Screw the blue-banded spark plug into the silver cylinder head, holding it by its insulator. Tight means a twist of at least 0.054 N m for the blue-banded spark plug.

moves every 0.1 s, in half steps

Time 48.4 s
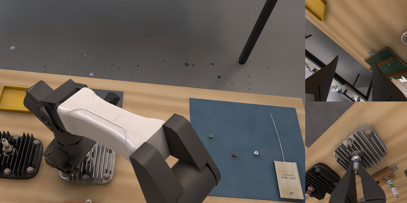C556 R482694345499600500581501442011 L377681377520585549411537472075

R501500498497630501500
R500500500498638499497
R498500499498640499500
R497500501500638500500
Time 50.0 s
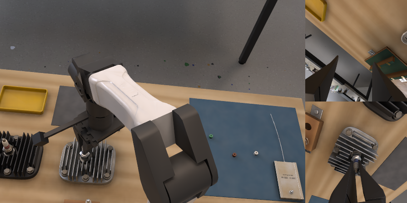C556 R481694345499600500440499580011 L377681377519585549411537472075

R502498504499614502500
R503498502500574500500
hold
R503498502501510498500
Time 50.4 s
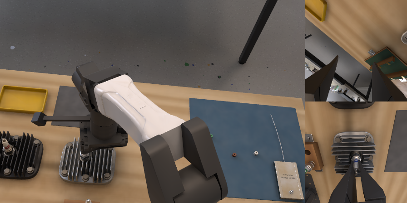C556 R481694345499600500489500599011 L377681377519585549411537472075

hold
hold
R502498501501460498510
R502498501503418499500
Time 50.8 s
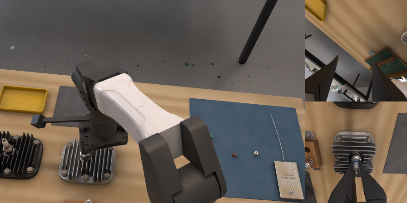C556 R481694345499600500483500598013 L377681377519585549412537472075

R500498500503384499500
R501500498501372498500
R503502499501366498500
R503502499501362498500
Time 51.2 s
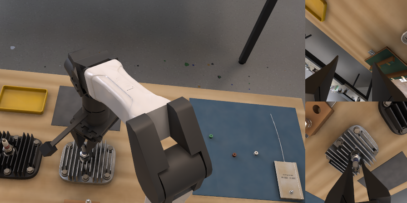C556 R481694345498600500417499556021 L377681377520585549411537472075

R503502499503364499500
R502500501503362499500
R502500501503364499500
R500500500503362499500
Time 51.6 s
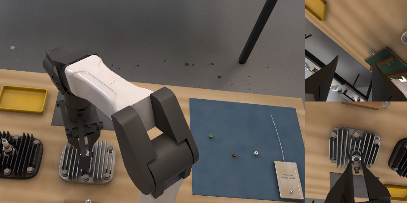C556 R481694345499600500408499461021 L377681377519585549411537472075

R500502500501362498500
R502502501501362498500
R502500501503364499500
R502500501503364499500
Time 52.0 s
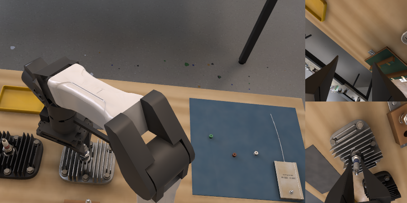C556 R482694345499600500473500404021 L377681377519585549412537472075

R502500501503362499500
R500500500501362498500
R502498501500364500500
R502498501502366501500
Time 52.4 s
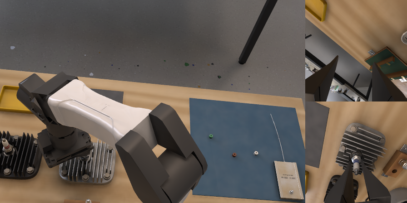C556 R482694345499600500549500413021 L377681377519585549412537472075

R502500501502370501500
R500502500503392499488
R498502499500466500500
R501502498498546499500
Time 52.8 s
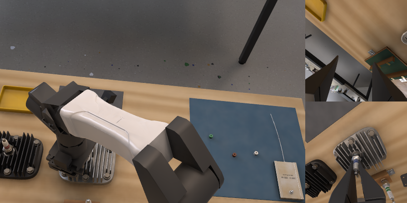C556 R482694345499600500589501455011 L377681377519585549411537472075

R501500498498604499500
R501500498498628499497
R500502500498636499500
R497502501499638502500
